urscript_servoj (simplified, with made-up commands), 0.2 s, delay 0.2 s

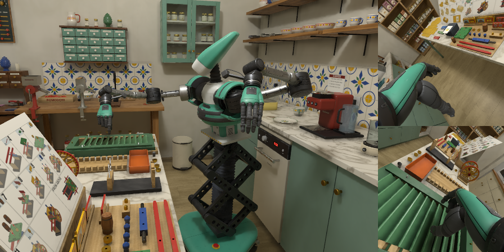R joints 87 28 -64 57 101 -80 -52, 623 -115 970, -4 2 -100, 21 98 1, 45, tips 15 6 124, 15 89 126, 6 43 74, -10 40 66, -21 40 59. L joints 77 143 -50 125 93 -75 47, 235 567 1130, 1 0 -100, -57 -82 -1, 96, tips 15 12 123, 21 -106 124, 4 -106 125, -13 -107 122, -28 -104 102. Torso joints 232. Base. Camera 779 1340 1366, -38 -89 -25, -92 39 2
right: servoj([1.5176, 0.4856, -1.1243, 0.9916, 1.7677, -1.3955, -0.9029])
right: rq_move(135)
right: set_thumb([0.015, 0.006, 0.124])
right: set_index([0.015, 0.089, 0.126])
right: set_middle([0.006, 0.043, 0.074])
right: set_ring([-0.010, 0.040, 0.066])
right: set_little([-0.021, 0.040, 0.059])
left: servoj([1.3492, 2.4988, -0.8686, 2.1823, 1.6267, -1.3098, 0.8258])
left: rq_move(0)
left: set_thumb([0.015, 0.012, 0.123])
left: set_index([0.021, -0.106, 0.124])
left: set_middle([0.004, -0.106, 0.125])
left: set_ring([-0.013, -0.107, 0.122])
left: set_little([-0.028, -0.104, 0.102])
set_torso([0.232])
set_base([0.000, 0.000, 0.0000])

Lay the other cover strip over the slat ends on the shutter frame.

right: servoj([1.4270, 0.7143, -1.0549, 1.1020, 1.8055, -1.4441, -1.0378])
right: rq_move(187)
right: set_thumb([0.015, 0.018, 0.124])
right: set_index([0.015, 0.077, 0.126])
right: set_middle([0.006, 0.043, 0.075])
right: set_little([-0.021, 0.040, 0.060])
left: servoj([1.3494, 2.4994, -0.8666, 2.1827, 1.6274, -1.3109, 0.8259])
